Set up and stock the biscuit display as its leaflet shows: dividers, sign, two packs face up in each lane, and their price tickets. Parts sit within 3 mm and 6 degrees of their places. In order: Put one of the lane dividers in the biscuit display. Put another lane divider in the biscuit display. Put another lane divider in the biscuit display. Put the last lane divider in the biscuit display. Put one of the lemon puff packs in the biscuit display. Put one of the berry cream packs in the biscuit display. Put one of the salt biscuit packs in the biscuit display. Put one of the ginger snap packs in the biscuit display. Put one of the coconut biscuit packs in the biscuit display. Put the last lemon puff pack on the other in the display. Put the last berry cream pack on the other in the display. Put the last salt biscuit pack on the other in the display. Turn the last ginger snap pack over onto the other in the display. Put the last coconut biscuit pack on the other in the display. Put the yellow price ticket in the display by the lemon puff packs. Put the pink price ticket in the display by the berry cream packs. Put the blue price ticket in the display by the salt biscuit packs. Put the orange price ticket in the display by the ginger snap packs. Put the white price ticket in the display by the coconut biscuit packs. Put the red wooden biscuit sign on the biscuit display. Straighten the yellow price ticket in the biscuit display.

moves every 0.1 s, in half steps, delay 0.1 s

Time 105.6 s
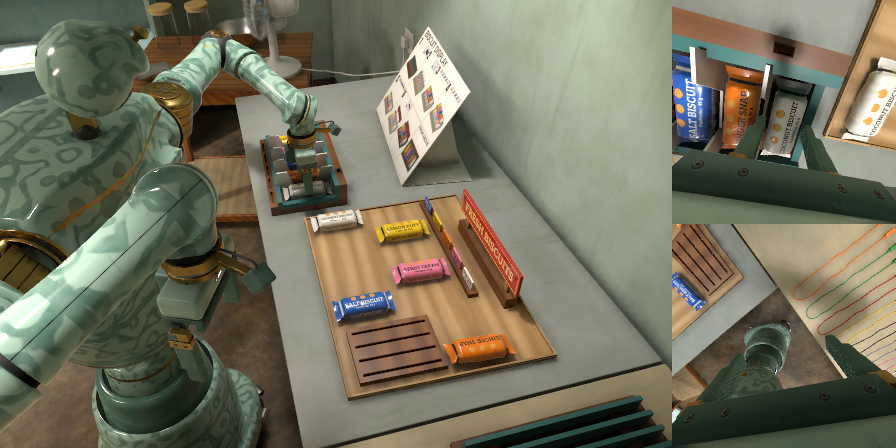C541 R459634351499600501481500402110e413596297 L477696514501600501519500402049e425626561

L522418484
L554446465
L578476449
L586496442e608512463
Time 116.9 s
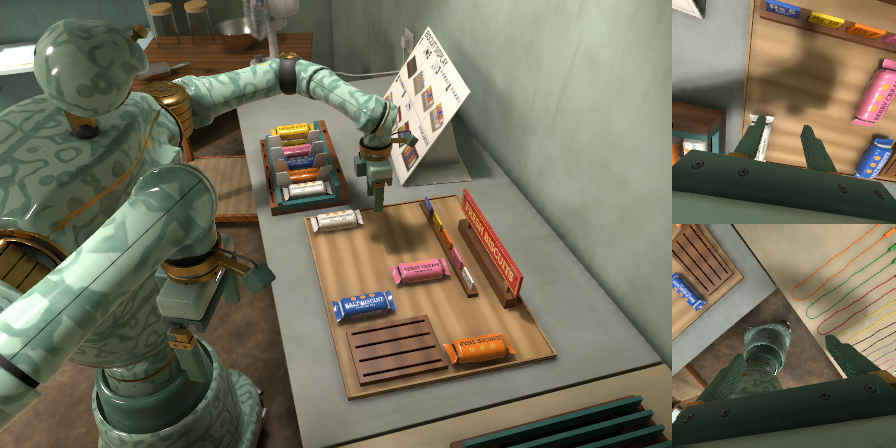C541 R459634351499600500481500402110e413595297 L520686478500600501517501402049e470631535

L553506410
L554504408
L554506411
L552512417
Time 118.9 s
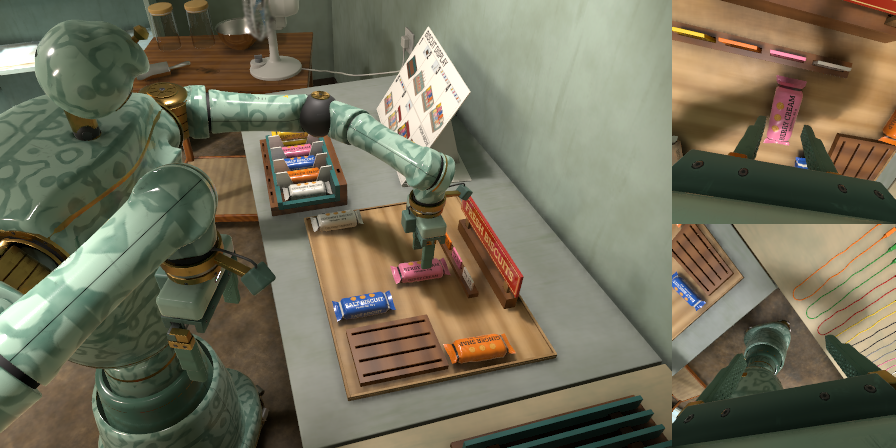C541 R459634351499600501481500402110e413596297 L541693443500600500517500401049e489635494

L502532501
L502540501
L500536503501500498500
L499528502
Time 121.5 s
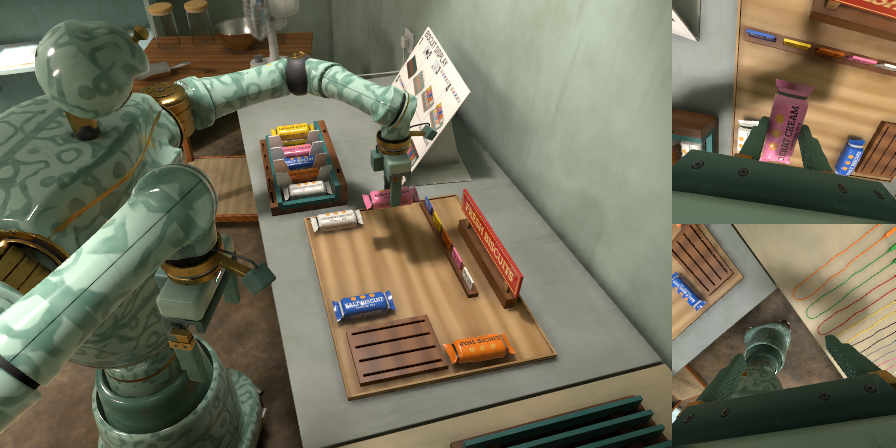C541 R459634351499600501481501402110e413596297 L526678478501600500518500402041e477628527

L451500603
L449500599
L446500599
L444500598
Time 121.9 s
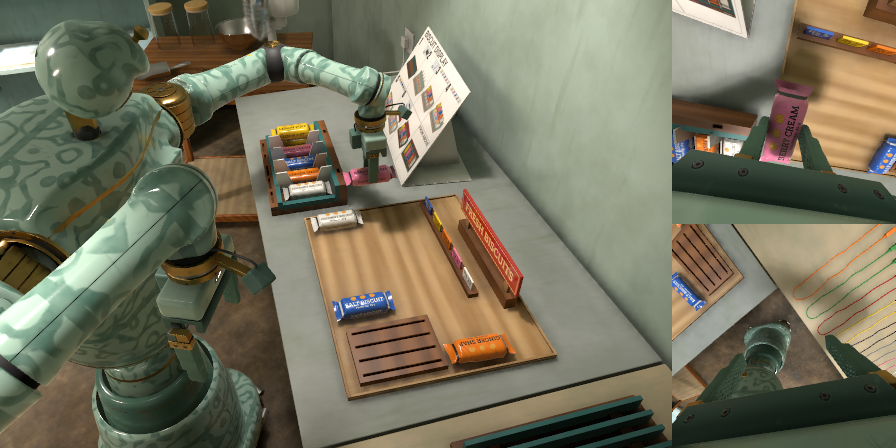C541 R459634351499600501481501402110e413596297 L515678499501600500517500402041e461628544

L440500597
L437500595502498501500
L435498594
L432498591
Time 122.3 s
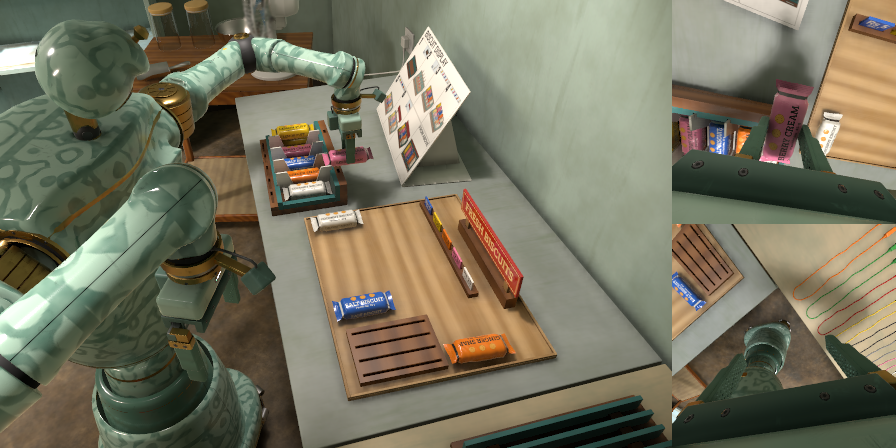C541 R459634351499600501481500402110e413596297 L502679520501600500518500402041e442627556

L427500588
L425500584
L422500584
L423500583e402496504
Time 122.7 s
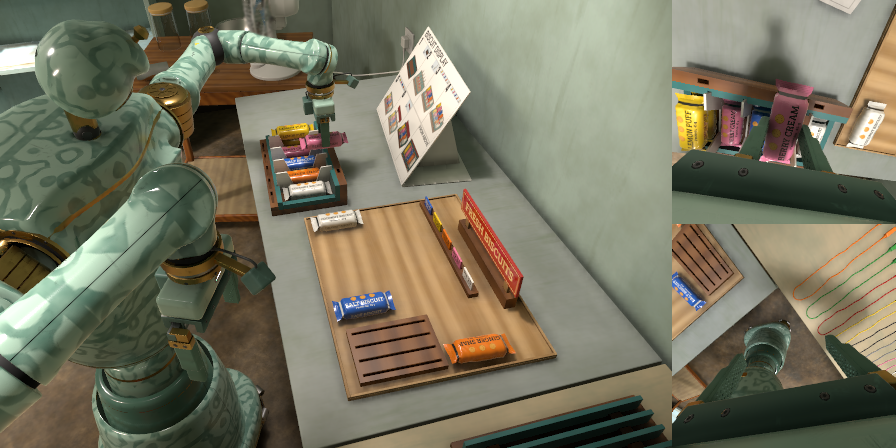C541 R459634351499600501481500402110e413596297 L486678538501600500518500402041e420624562

L427502578e410500497
L433504570e418504493
L448510553
L466512535
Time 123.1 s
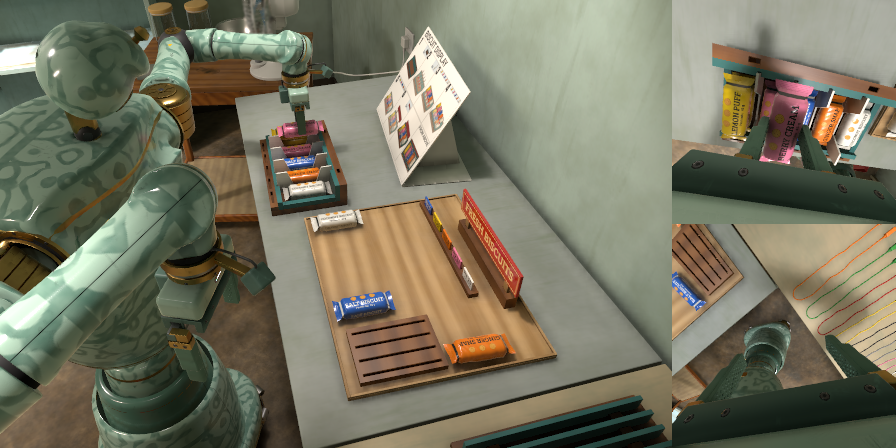C541 R459634351499600501481500402110e413596297 L471679554500600500518500402041e400624561

L481508518
hold
hold
hold
L500500500
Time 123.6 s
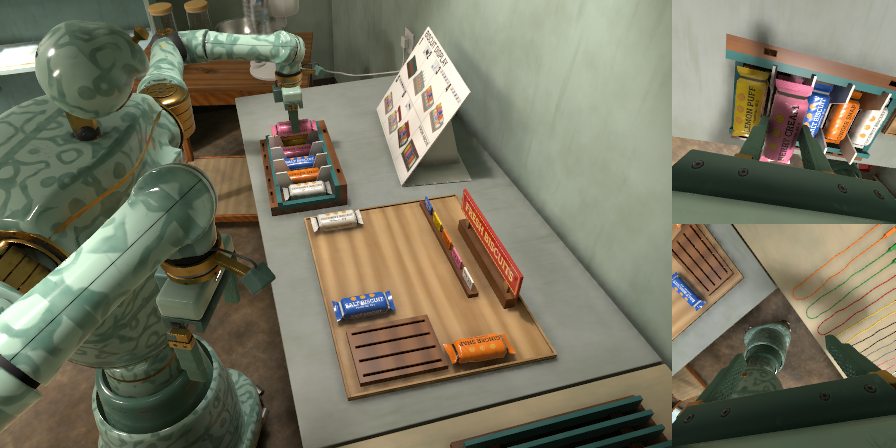C541 R459634351499600501481500402110e413596297 L468681558500600500518500402041e396624560

L500502500
L500510500
L503522500500498500500
L503536500
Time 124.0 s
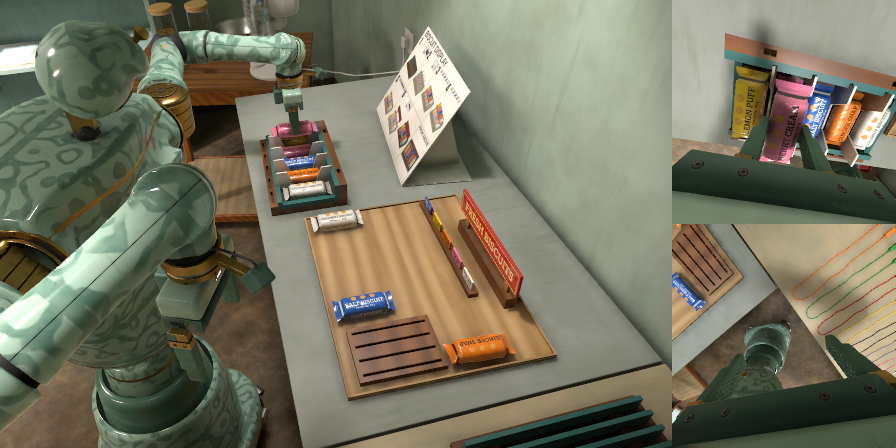C541 R459634351499600501481500402110e413596297 L468683558500600500519500402041e396624560

L500542500e502514501
L500536500
L500526500
L498516499
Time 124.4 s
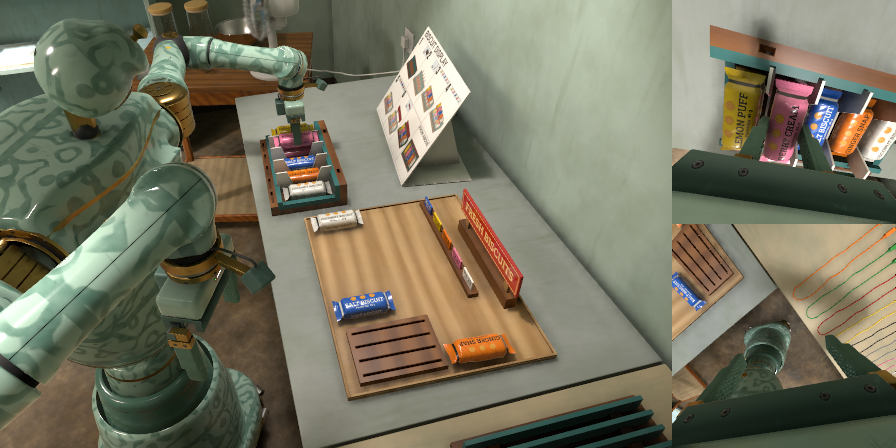C541 R459634351499600501481500402110e413595297 L468691558499600500519500402041e397626561

L498510499
hold
hold
hold
hold
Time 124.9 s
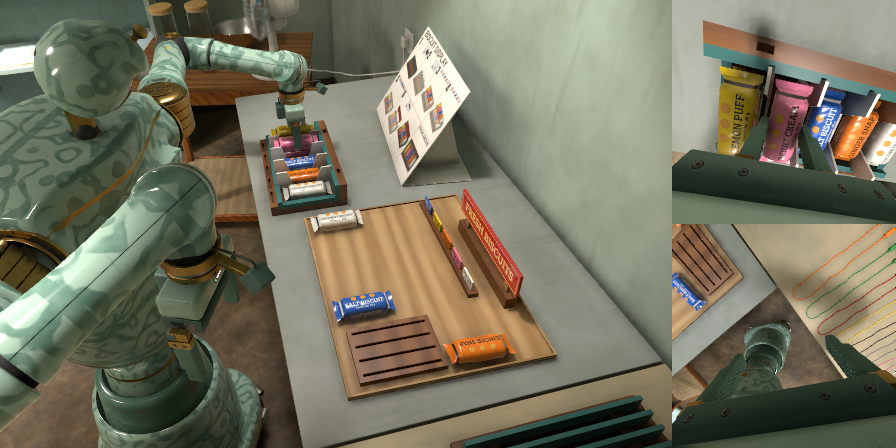C541 R459634351499600501481500402110e413595297 L468693557500600500519500402041e397627561

hold
hold
L498500499
hold
hold
hold
L500500500500500500508
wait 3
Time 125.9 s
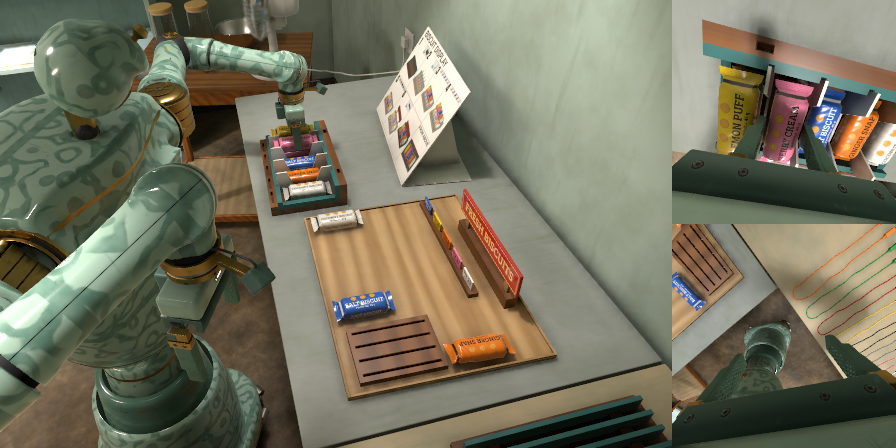C541 R459634351499600501481500402110e413595297 L468693557499600500519500402049e397627561

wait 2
L498484499
L498456499
L504440481e500490500
L514442448e518490503
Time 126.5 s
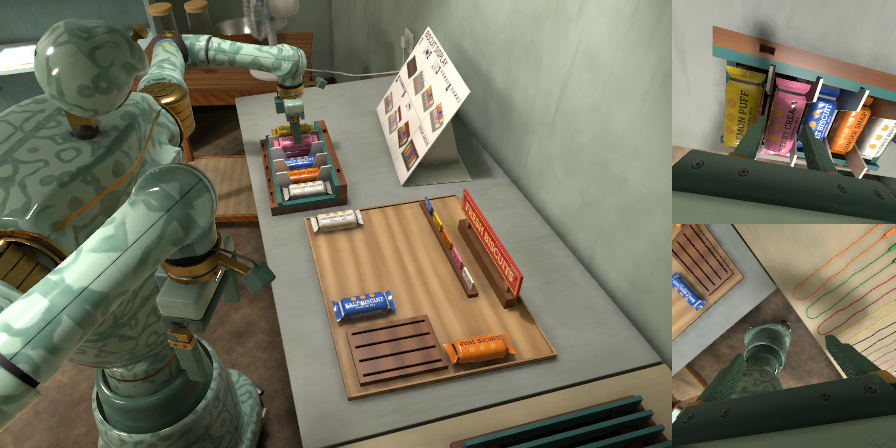C541 R459634351499600501481500402110e413595297 L468687557500600500519500402049e396625561

L524462418e538490506
L529484402e555490506
L531500396e562498507
L529506394e572504504
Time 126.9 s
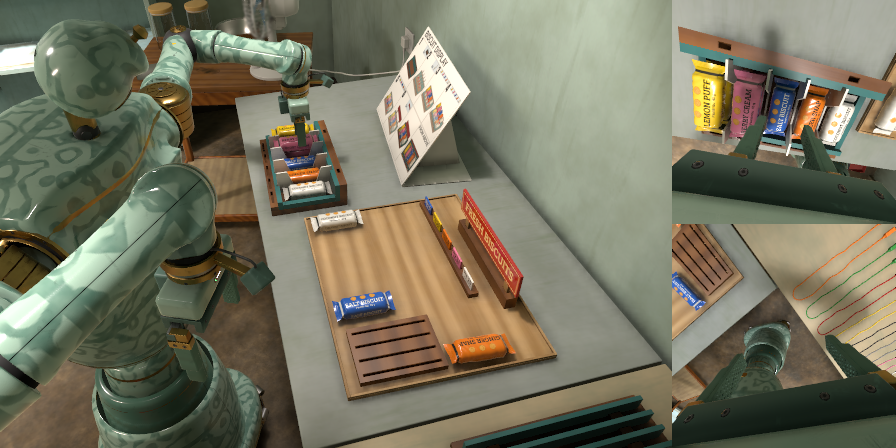C541 R459634351499600501481500402110e413596297 L474680539500600501519501402049e403623562

L530506393
L529506394497498500500
L530506393
L530506393
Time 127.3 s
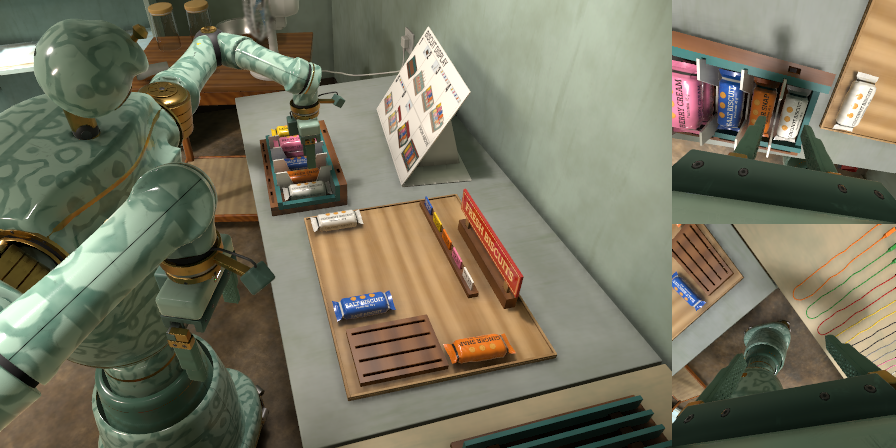C541 R459634351499600501481500402110e413595297 L480682516500600501520501402049e422624561

L530506393
L529506394
L531506396
L532504394e602510437
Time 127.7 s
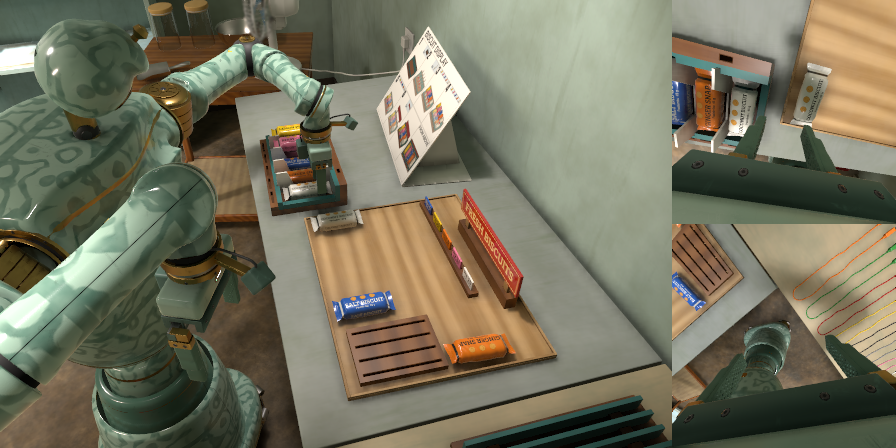C541 R459634351499600500481500402110e413595297 L487683493500600501520501402049e445628554

L532506394e597504430
L531506396e589504424
L531506396499498502500e581508418
L532504394
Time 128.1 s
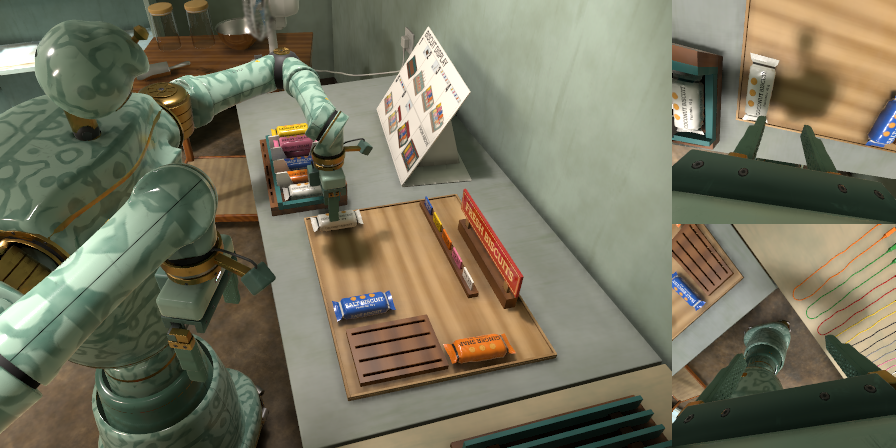C541 R459634351499600500481500402110e413596297 L494685470500600501520501402049e466630539

L531504396498500499500
L532506394
L532506397
L532506397
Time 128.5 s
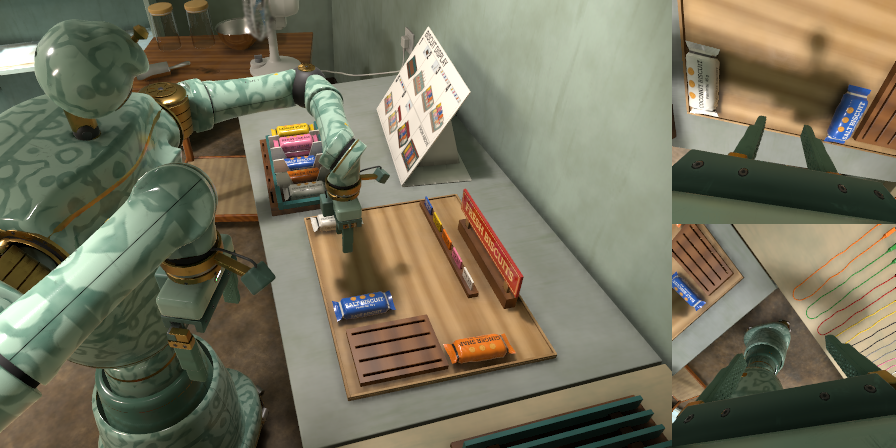C541 R459634351499600500481500402110e413596297 L501687447499600501521501402049e481631519

L532510397
L530514403
L525520424e510522423
L517526450
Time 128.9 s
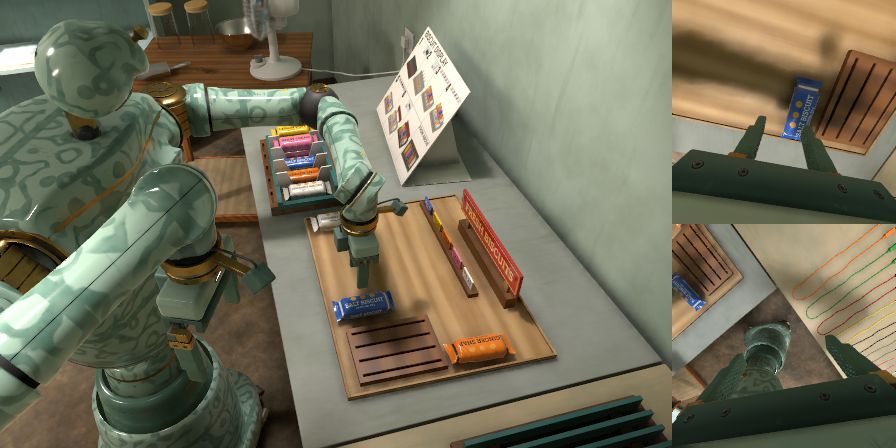C541 R459634351499600501481500402110e413596297 L508689425499600501521501402049e488632496

L509524474
L505512494498498499500
L503502500
hold
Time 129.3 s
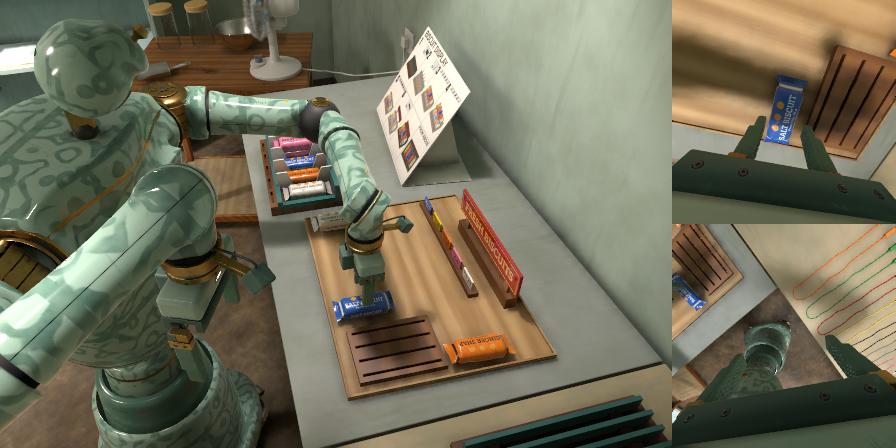C541 R459634351499600501481500402110e413595297 L509693420499600500522501402049e489636489

hold
hold
hold
L500500503
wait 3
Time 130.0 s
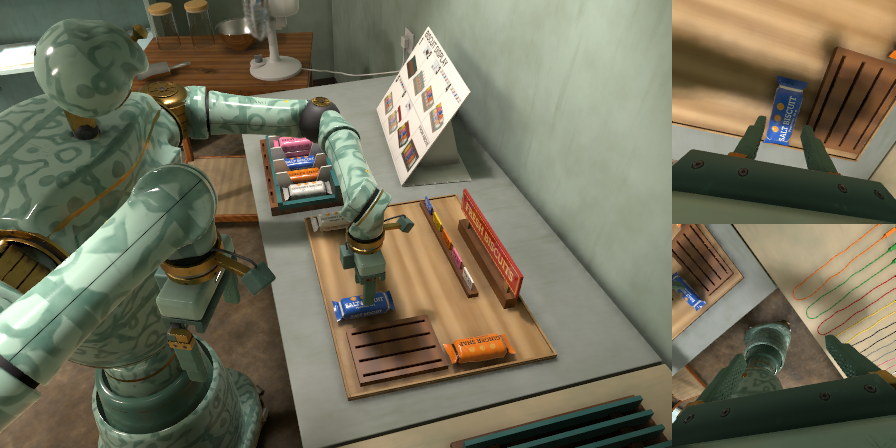C541 R459634351499600501481500402110e413595297 L510693420500600500522500402049e489636489

L500516500500504497507
L500534500500506497500
L500540503501504498500
L499538502501502498500
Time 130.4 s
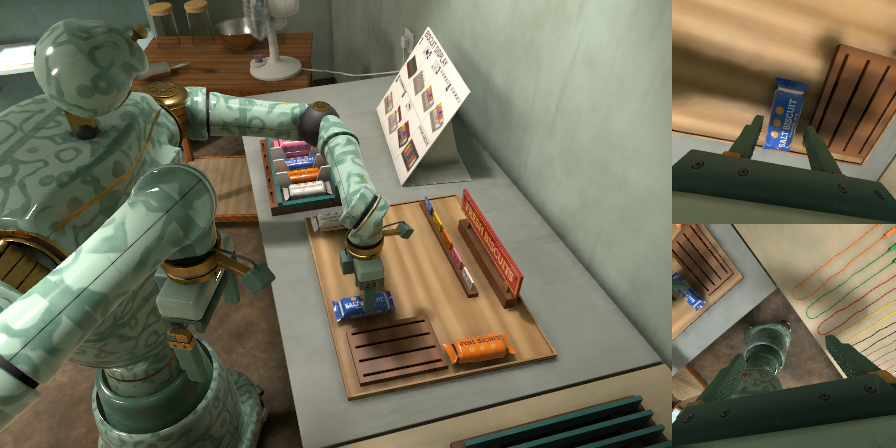C541 R459634351499600501481500402110e413595297 L510698420501600500519500402056e488639489

L498530499
L500520500
hold
hold
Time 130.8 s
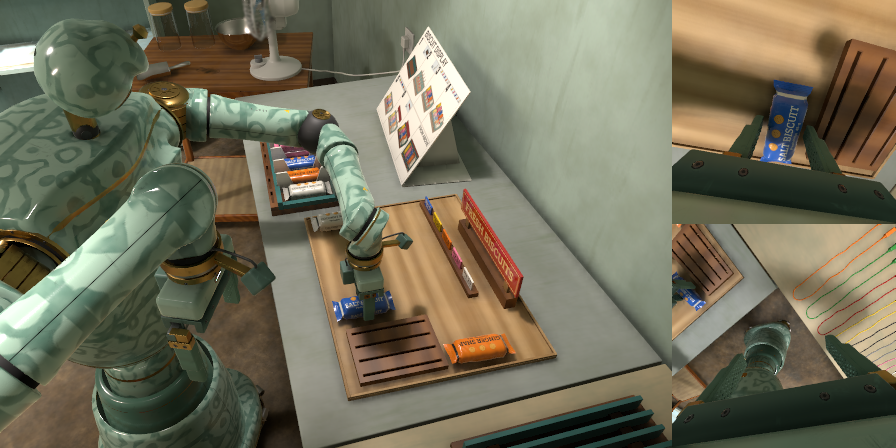C541 R459634351499600501481500402110e413595297 L510704420501600501519500402056e488643488

hold
L497500500500500500483
hold
hold
hold
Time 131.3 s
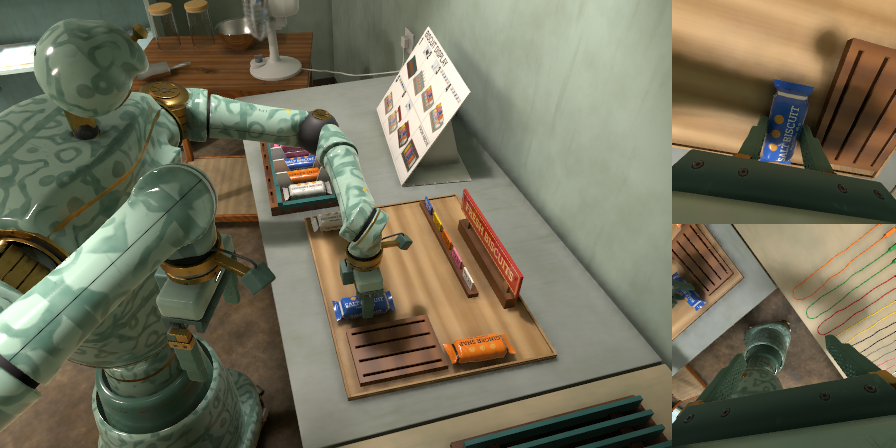C541 R459634351499600501481500402110e413595297 L510704420501600501519500402042e488643489

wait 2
L500472500
L499442502
L497416508
L494406518
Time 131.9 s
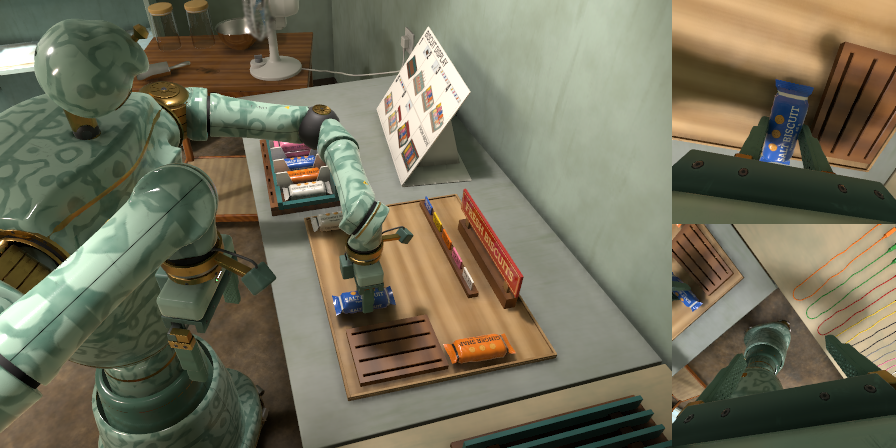C541 R459634351499600501481500402110e413595297 L510698420501600501519500402041e488639489

L488414543
L479436569
L471460588e483480587
L469482599
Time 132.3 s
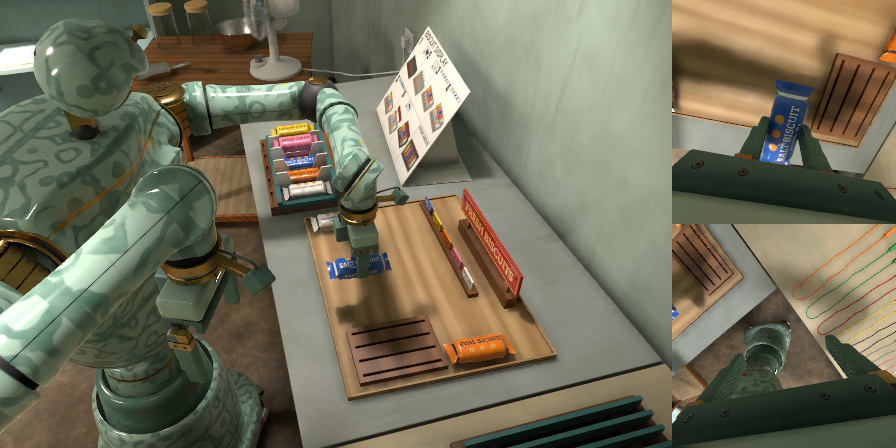C541 R459634351499600501481501402110e413595297 L507681429502600500519500402041e488627499

L468496603
L468498603
L468500603
L469500602
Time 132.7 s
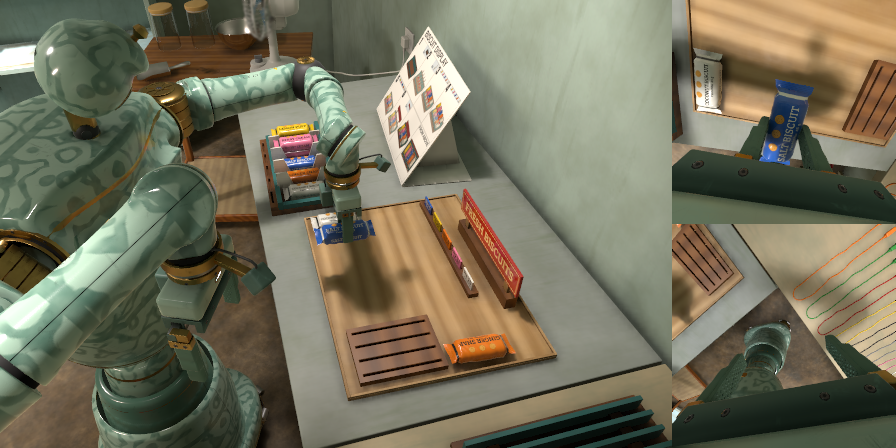C541 R459634351499600501481501402110e413596297 L500678450502600500519499402041e481627520

L467500600
L466500602
L467500605
L468500603
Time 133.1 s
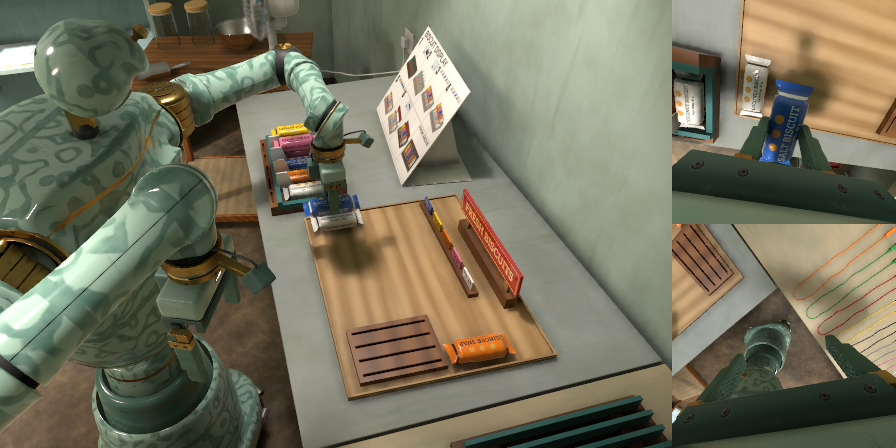C541 R459634351499600501481501402110e413596297 L493678472502600500519500402041e466627540

L469500602
L468500603
L469500602
L468500603
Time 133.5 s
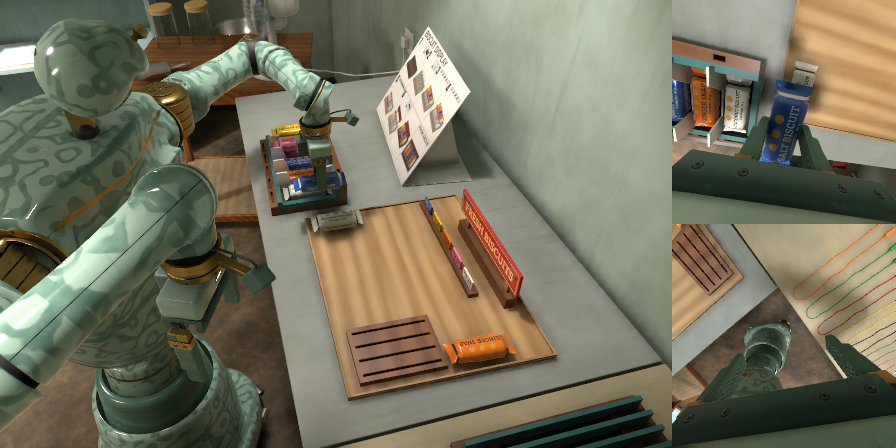C541 R459634351499600501481501402110e413596297 L486678494501600500519500402041e445626554

L467500605
L469500604
L471500603
L468500603e408496506
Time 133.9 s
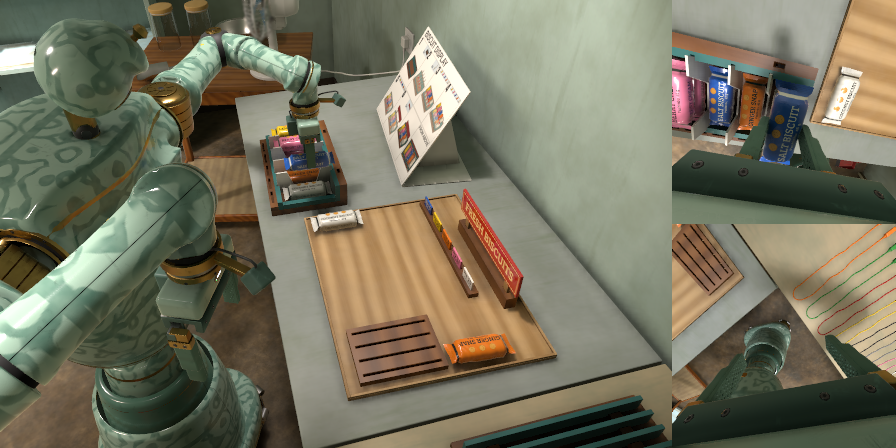C541 R459634351499600501481500402110e413595297 L480678516501600499519499402041e423624561

L470502597e419502502
L474506588e437504498
L480510567e458502496
L484512545e472504497
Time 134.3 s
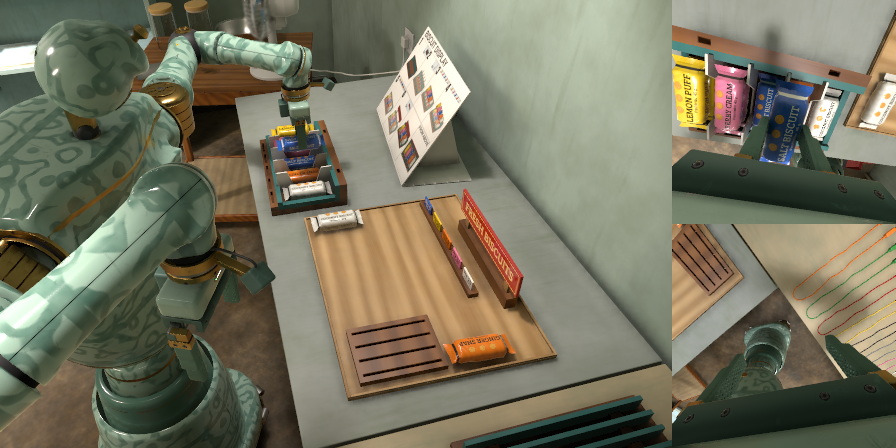C541 R459634351499600501481500402110e413595297 L473679537500600499518499402041e405624562

L493508522
hold
hold
hold
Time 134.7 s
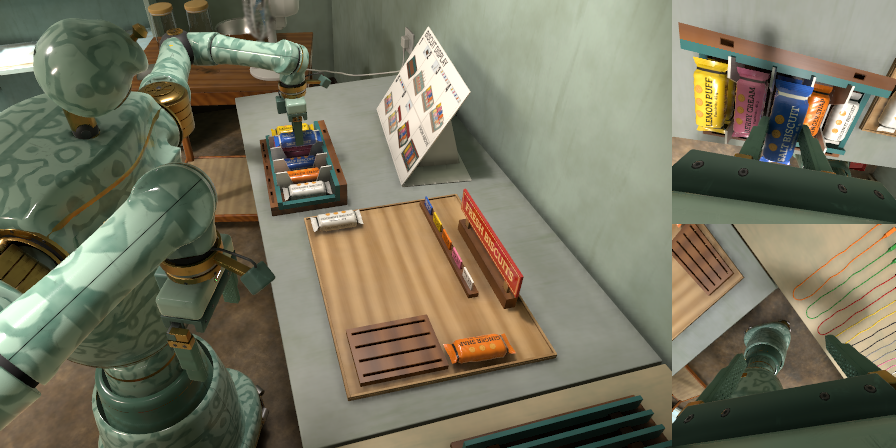C541 R459634351499600501481500402110e413595297 L471681543500600500519500402041e401625561

hold
L498498499
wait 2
L498512499
L498524499500498500500
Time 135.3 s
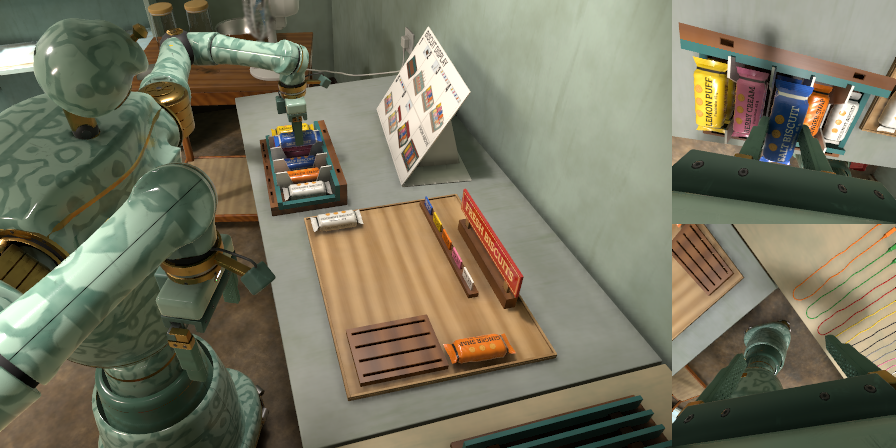C541 R459634351499600501481500402110e413595297 L471681543500600500519500402041e401625561

L498536499
L500542500
L500536500
L500526500
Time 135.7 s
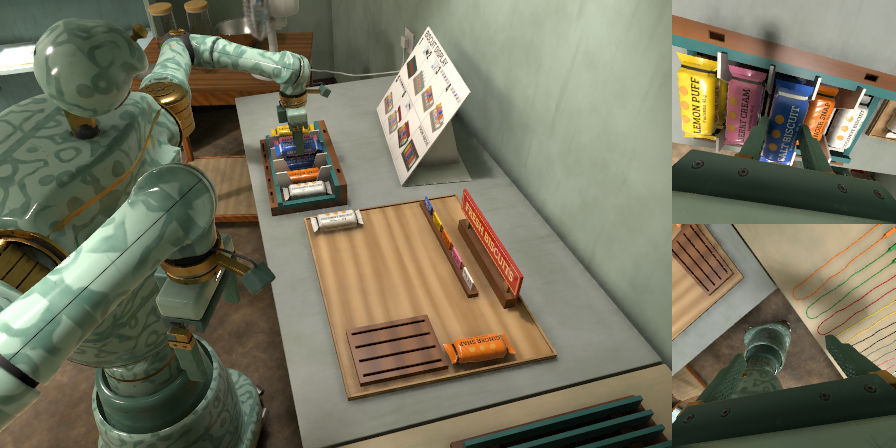C541 R459634351499600501481500402110e413595297 L471689543500600500519500402041e402625561

L498516499
L498510499e500506500
Le501510498
hold
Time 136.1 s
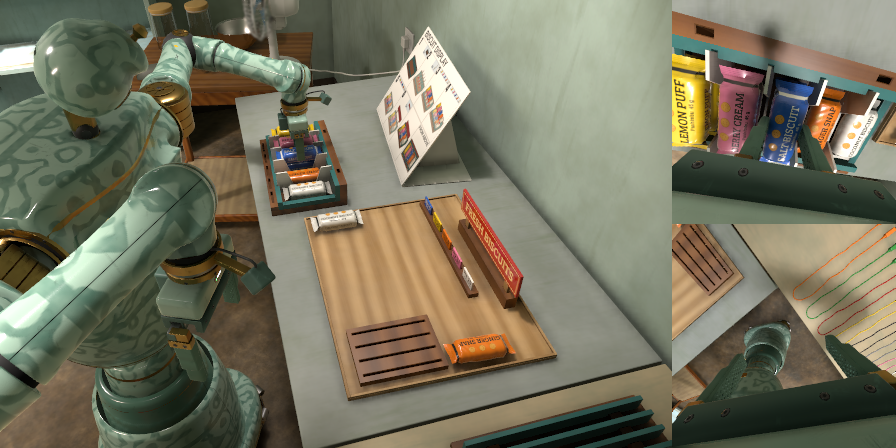C541 R459634351499600501481500402110e413595297 L471693542500600500519500402041e402626562

hold
L500498500500500500500
L499500502500500500508
hold
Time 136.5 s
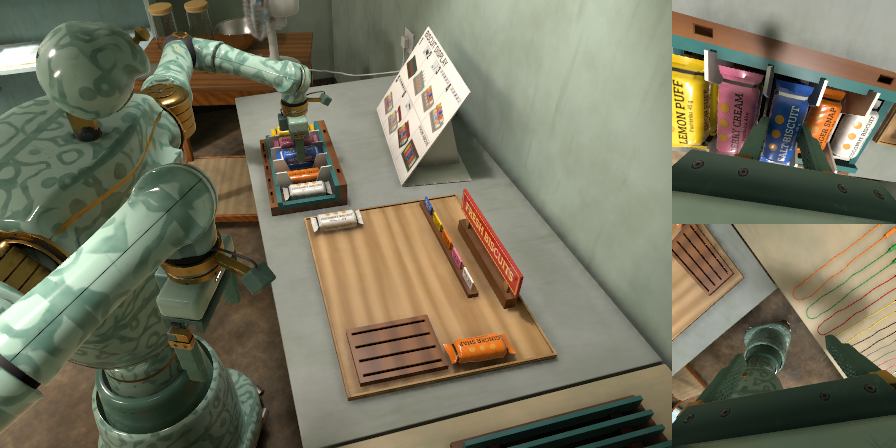C541 R459634351499600501481500402110e413596297 L471693543500600500519500402041e402627561

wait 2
L498498499
hold
L500494500
L500470500
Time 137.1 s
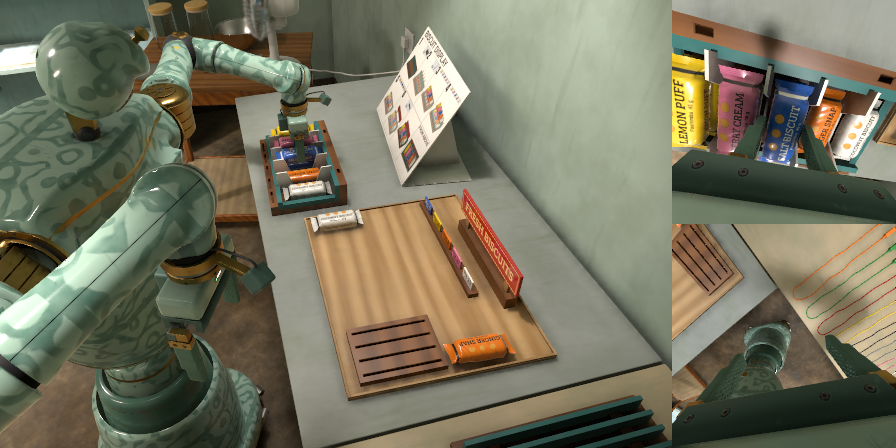C541 R459634351499600501481500402110e413596297 L471693543500600500519500402049e402627561

L502444494
L512436467
L526444435
L537466410499498502500
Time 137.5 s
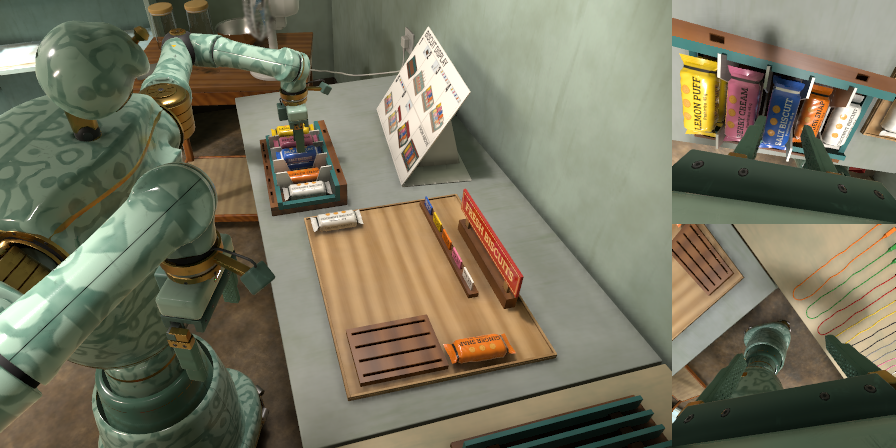C541 R459634351499600501481500402110e413596297 L472683540500600500519500402049e403625562

L541486398499496502500
L542498397
L543500395500498500500
L542500394
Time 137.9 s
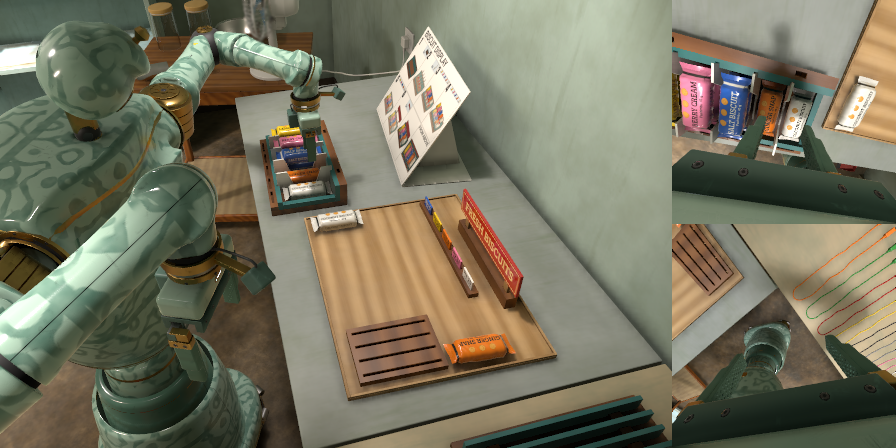C541 R459634351499600500481500402110e413596297 L481679519500600500521501402049e423624561

L542498394498498499500e611508465
L542498397497496500500e606504455
L543498400
L542500397498498499500
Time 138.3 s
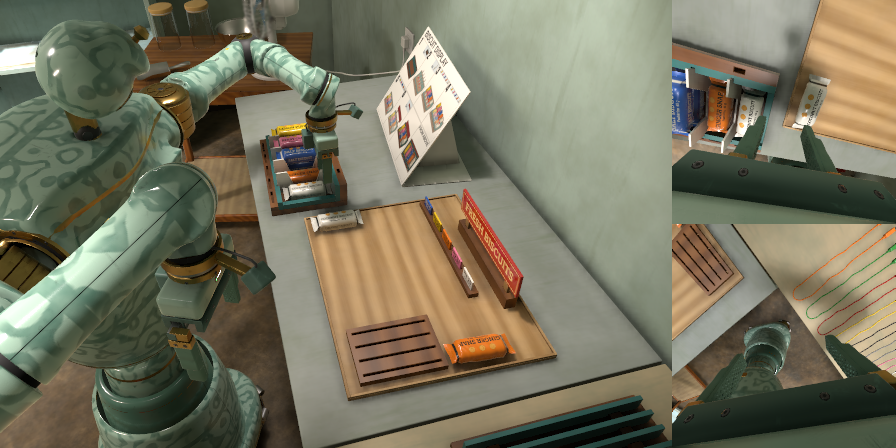C541 R459634351499600500481500402110e413596297 L491679496500600500523501403049e447627554

L542500397498498499500
L544500398498498499500
L544498398498496499500
L542498397
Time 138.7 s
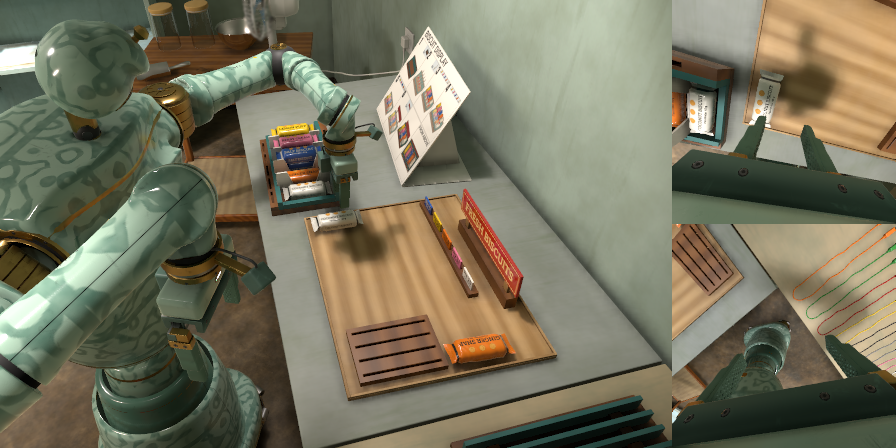C541 R459634351499600500481500402110e413596297 L500679474499600500525501403049e468628538

L542498397498498499500
L544498398498498499500
L545498399500498497500
L543500402500496497500
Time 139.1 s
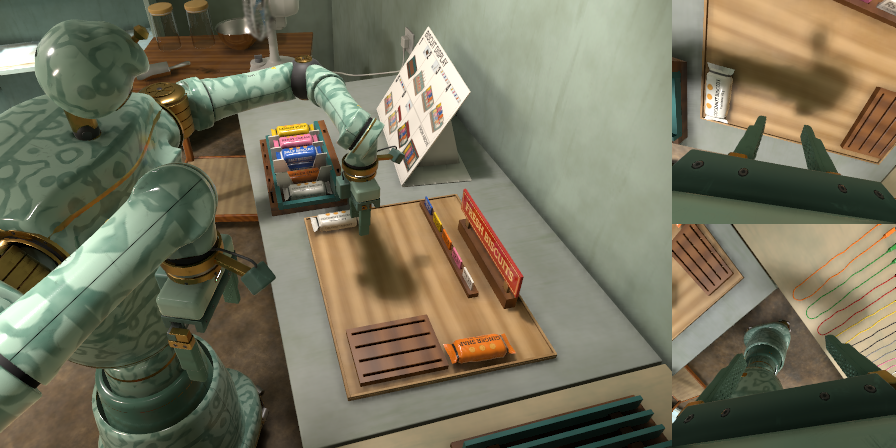C541 R459634351499600500481500402110e413596297 L510679451499600500527501404049e482627518

L540500410
L533498430
L523498452
L512500477
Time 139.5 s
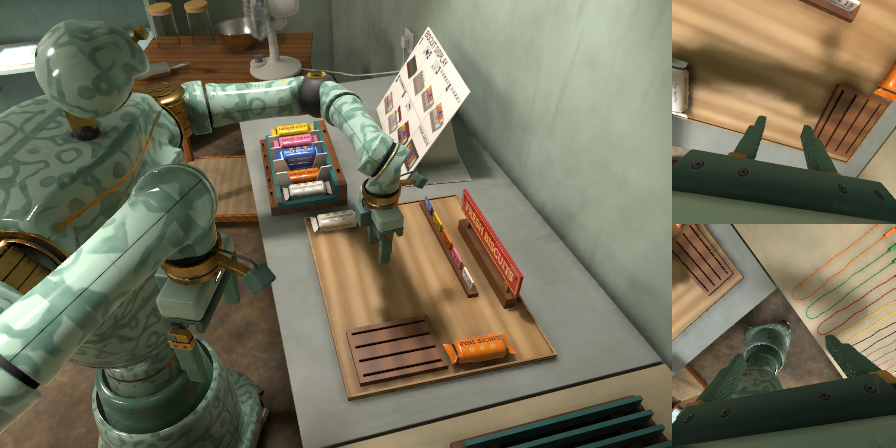C541 R459634351499600501481500402110e413596297 L518679432499600501529501404049e489626497

L505500494
hold
hold
hold
hold
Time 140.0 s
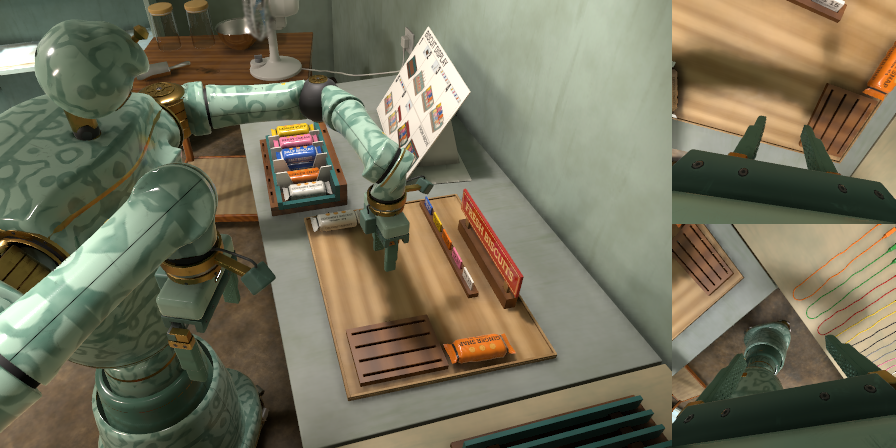C541 R459634351499600501481500402110e413596297 L520679429500600500529500404049e489627494

L500498503
hold
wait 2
B501500500
B503502499
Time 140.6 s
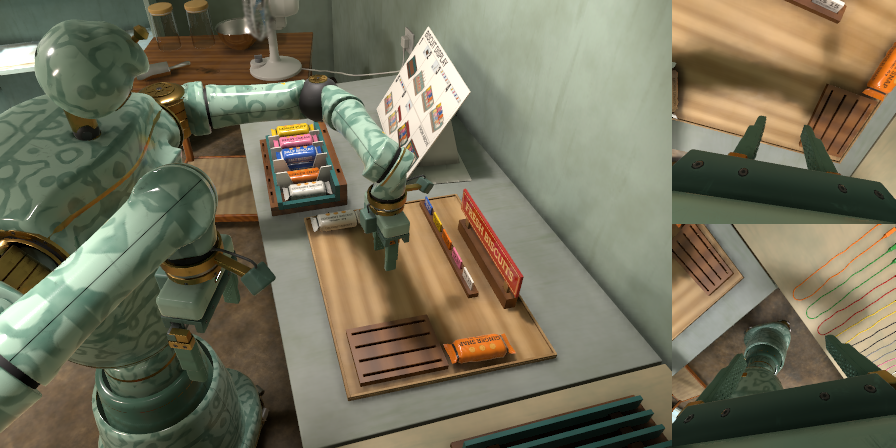C541 R459634351499600501481500402110e413596297 L520679429500600500529500404049e489627494

L502500501 B507504496
B510505494
B513507492
B516509490
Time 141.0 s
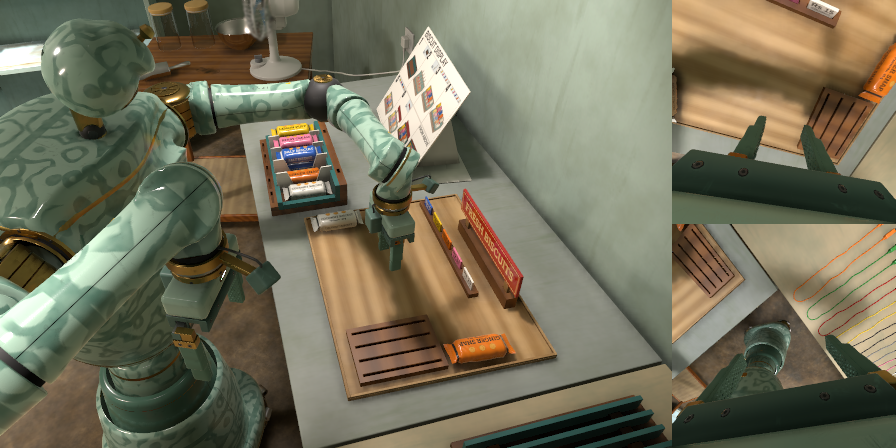C541 R461634351499600501480500402110e415596298 L523679429500600500528500404049e493627494

B519510489
B521510488
B523511487
B523512486
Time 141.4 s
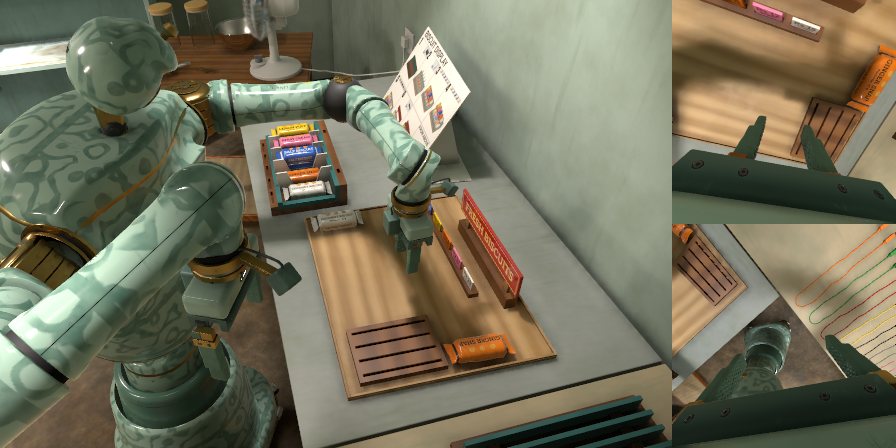C541 R467634351499600501477500403110e419596299 L532679426500600500525500403049e503627493

B524513486
B524513486
B523512486
B522511487
